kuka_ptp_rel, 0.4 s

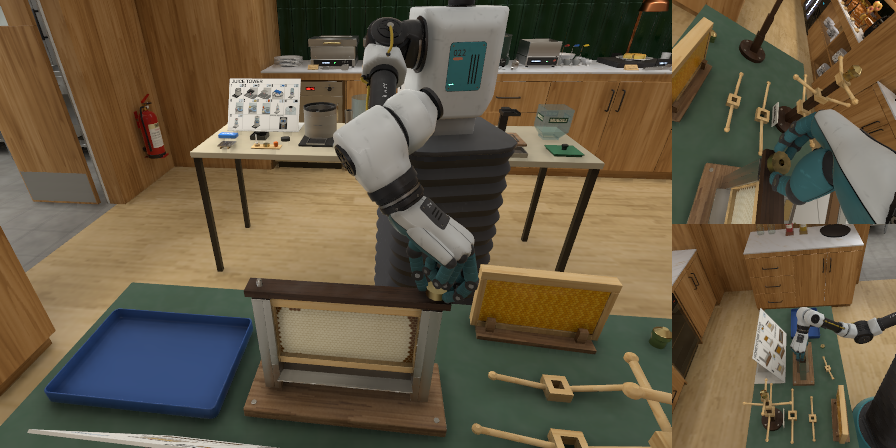R joints 51 10 76 41 -104 -47, 605 -223 251, 0 -1 -100, 53 85 -1, 22, tips 14 29 124, 23 66 125, 6 66 125, -11 43 56, -22 42 51. Torso joints 414. Base. Camera 1013 -397 599, -86 7 -50, 9 100 -2

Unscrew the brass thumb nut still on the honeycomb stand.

PTP_REL {A1 -5.60, A2 -1.53, A3 9.87, A4 -8.71, A5 4.69, A6 16.56}
GRIP(30.8)
SET_thumb({thumb_x -1.0, thumb_y -21.2, thumb_z 5.1})
SET_index({index_x 1.2, index_y 14.8, index_z 2.7})
SET_middle({middle_x -0.4, middle_y 13.8, middle_z 3.1})
